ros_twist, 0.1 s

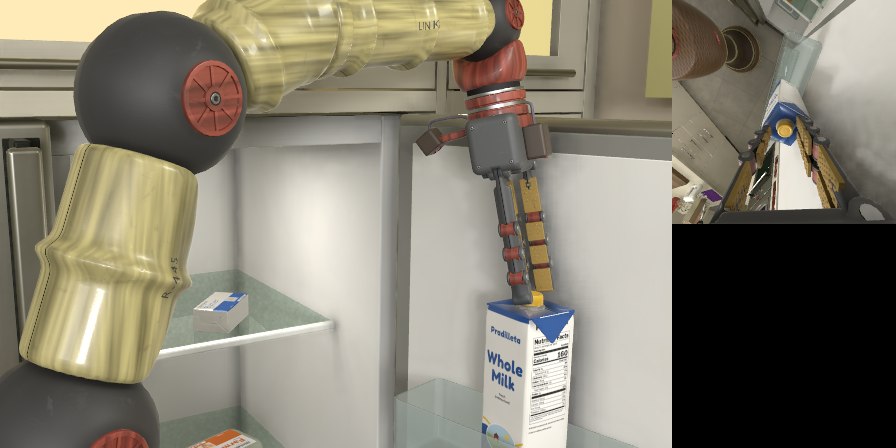R 542 -242 1616, -2 -21 -98, 100 -9 0, 42. Camera -253 -330 1817, 92 36 -18, 36 -93 0

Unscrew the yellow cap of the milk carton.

twist: {linear: {x: 0.000, y: 0.000, z: 0.000}, angular: {x: 0.00, y: 0.00, z: 0.00}}
gripper: {position: 0.016}
